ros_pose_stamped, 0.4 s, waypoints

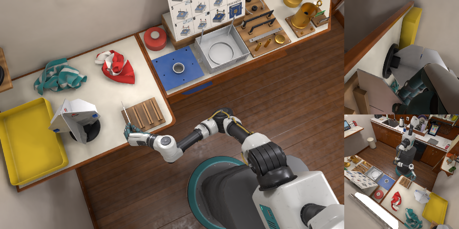R 434 -521 98, 10 -88 -47, 99 10 2, 0, tips 16 40 124, 21 51 126, 5 52 124, -13 50 123, -28 49 109. Base. Camera 342 -236 1133, -10 -26 -96, -94 35 0
pose: {position: {x: 0.4341, y: -0.5206, z: 0.0984}, orientation: {x: 0.577, y: 0.635, z: -0.339, w: 0.386}}
gripper: {position: 0.0000}
thumb: {thumb_x: 0.0159, thumb_y: 0.0398, thumb_z: 0.1242}
index: {index_x: 0.0212, index_y: 0.0514, index_z: 0.1259}
middle: {middle_x: 0.0047, middle_y: 0.0517, middle_z: 0.1238}
ring: {ring_x: -0.0125, ring_y: 0.0504, ring_z: 0.1228}
little: {little_x: -0.0276, little_y: 0.0489, little_z: 0.1093}
base: {forward: 0.0000, left: 0.0000, turn_left: 0.000}

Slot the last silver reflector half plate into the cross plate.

pose: {position: {x: 0.4341, y: -0.5206, z: 0.1384}, orientation: {x: 0.579, y: 0.634, z: -0.338, w: 0.386}}
thumb: {thumb_x: 0.0192, thumb_y: 0.0703, thumb_z: 0.1094}
index: {index_x: 0.0192, index_y: 0.0335, index_z: 0.1179}
middle: {middle_x: 0.0048, middle_y: 0.0470, middle_z: 0.1215}
ring: {ring_x: -0.0119, ring_y: 0.0439, ring_z: 0.1198}
little: {little_x: -0.0277, little_y: 0.0489, little_z: 0.1093}
base: {forward: 0.0004, left: -0.0001, turn_left: 0.000}
